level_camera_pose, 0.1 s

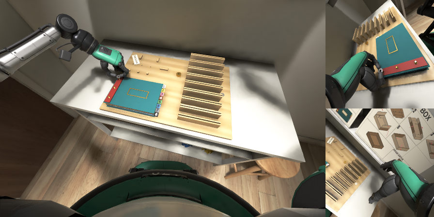R 277 35 275, 0 100 0, 2 0 100, 96, tips 15 -12 123, 21 106 124, 4 106 125, -13 107 122, -28 104 102. L -196 385 383, 0 100 -1, -100 0 -1, 5, tips 18 -32 107, 18 -60 108, 7 -44 65, -10 -42 57, -22 -41 52. Base. Head 1 52. Camera 447, 0 87 50, 100 0 0
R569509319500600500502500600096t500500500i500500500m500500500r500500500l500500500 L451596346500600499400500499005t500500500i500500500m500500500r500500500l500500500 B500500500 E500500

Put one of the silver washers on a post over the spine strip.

L451597346500600499400500499000t500496498i501505498
